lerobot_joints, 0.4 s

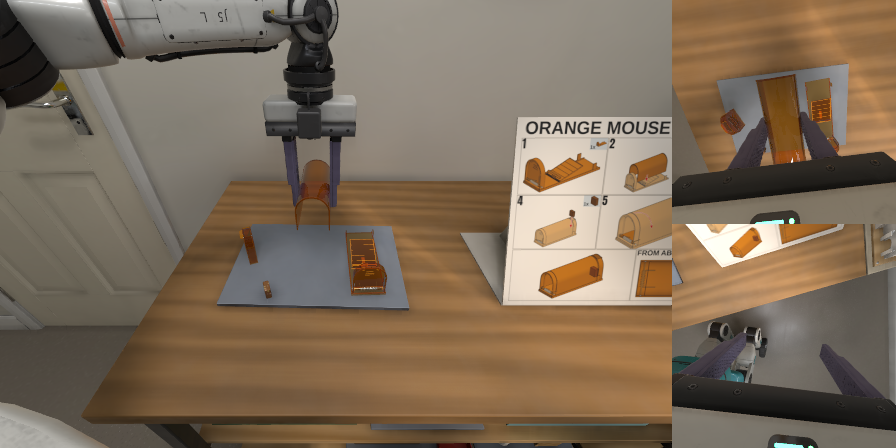R joints -11 135 38 87 -44 108 -156, 370 -348 1098, 0 0 -100, 0 -100 0, 128. L joints 126 36 -117 81 -61 91 -118, 512 235 930, -1 1 -100, 40 -92 -1, 53. Torso joints 203. Base. Head 24 37. Camera 149 35 1186, 73 32 -61, 40 -92 0
{"right_j1.pos": -10.9, "right_j2.pos": 135.3, "right_j3.pos": 37.6, "right_j4.pos": 86.7, "right_j5.pos": -44.2, "right_j6.pos": 108.1, "right_j7.pos": -155.7, "right_grip.pos": 100, "left_j1.pos": 125.8, "left_j2.pos": 35.5, "left_j3.pos": -116.7, "left_j4.pos": 80.7, "left_j5.pos": -61.3, "left_j6.pos": 91.5, "left_j7.pos": -117.8, "left_grip.pos": 42, "t1.pos": 203.3, "forward.pos": 0.0, "left.pos": 0.0, "turn_left.pos": 0.0, "pan.pos": 23.7, "tilt.pos": 37.3}

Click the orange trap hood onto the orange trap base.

{"right_j1.pos": -10.9, "right_j2.pos": 135.4, "right_j3.pos": 37.6, "right_j4.pos": 86.7, "right_j5.pos": -44.2, "right_j6.pos": 108.1, "right_j7.pos": -155.6, "right_grip.pos": 100, "left_j1.pos": 121.1, "left_j2.pos": 22.8, "left_j3.pos": -115.0, "left_j4.pos": 71.3, "left_j5.pos": -59.4, "left_j6.pos": 88.9, "left_j7.pos": -112.7, "left_grip.pos": 34, "t1.pos": 203.2, "forward.pos": -0.1, "left.pos": 0.0, "turn_left.pos": 0.0, "pan.pos": 23.6, "tilt.pos": 37.3}
